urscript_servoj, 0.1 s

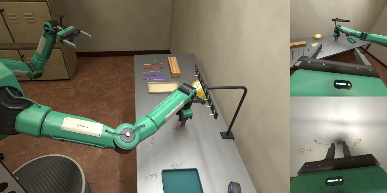R joints 63 50 -50 56 -115 93 32, 689 -581 35, 1 -1 -100, -55 -83 0, 25. L joints 47 20 -22 119 -98 68 -13, 543 8 355, 22 -96 -17, -97 -22 -1, 110. Torso joints 578. Camera 12 -923 865, 56 50 -66, 67 -74 0
servoj([1.0946, 0.8785, -0.8803, 0.9695, -2.0032, 1.6318, 0.5552]) # right
rq_move(197) # right
servoj([0.8169, 0.3485, -0.3768, 2.0741, -1.7154, 1.1865, -0.2247]) # left
rq_move(0) # left
set_torso([0.578])

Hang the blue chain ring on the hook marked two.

servoj([1.0911, 0.8734, -0.8794, 0.9558, -2.0063, 1.6250, 0.5818]) # right
